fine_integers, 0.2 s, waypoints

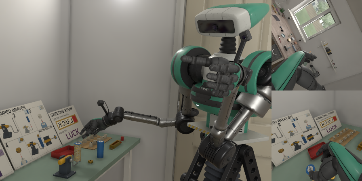R 371 -584 163, 72 -11 -69, -16 -99 -1, 33, tips 15 14 124, 15 80 126, 6 44 74, -10 41 66, -22 39 60. L 475 420 609, 98 -9 15, -11 -98 14, 96, tips 15 12 123, 21 -106 124, 4 -106 125, -13 -107 122, -28 -104 102. Base. Camera 945 1005 658, -47 -87 -15, -88 47 5
37059,-58399,16325,28227,-2401,12211,3333,1480,1363,12424,1515,8038,12556,631,4352,7434,-1021,4058,6559,-2167,3914,5969,47458,42040,60862,19384,452,22415,9600,1503,1197,12309,2111,-10565,12424,396,-10618,12530,-1256,-10690,12154,-2814,-10437,10222,0,0,0

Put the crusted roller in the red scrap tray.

39394,-57605,11048,28162,-1965,12732,3351,1485,1339,12424,1518,7991,12479,631,4353,7443,-1026,4062,6486,-2086,3956,5930,47443,41955,60861,19437,460,22378,9600,1502,1195,12310,2112,-10563,12425,397,-10616,12531,-1257,-10692,12153,-2815,-10436,10223,1,-1,-6
